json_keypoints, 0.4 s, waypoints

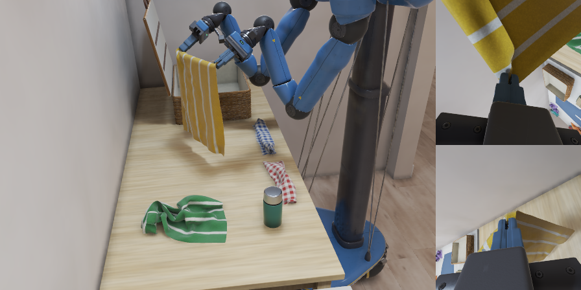R 582 -188 430, 78 37 -51, -2 -79 -61, 3. L 472 44 437, 82 39 -41, -57 51 -64, 3. Base. Camera 620 1398 926, -8 -85 -52, -99 13 -6
{"right": {"points": [488.4, -232.1, 491.0, 582.4, -178.9, 437.4, 581.8, -197.0, 423.4]}, "left": {"points": [373.1, -2.8, 486.6, 465.1, 50.3, 429.7, 478.2, 38.5, 444.5]}, "base": [0.0, 0.0, 0.000]}

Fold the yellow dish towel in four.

{"right": {"points": [481.5, -233.8, 493.5, 575.8, -180.0, 440.9, 575.3, -199.1, 426.1]}, "left": {"points": [365.8, -4.4, 488.8, 457.5, 49.5, 431.8, 471.9, 36.4, 448.3]}, "base": [-81.8, -18.1, -0.028]}
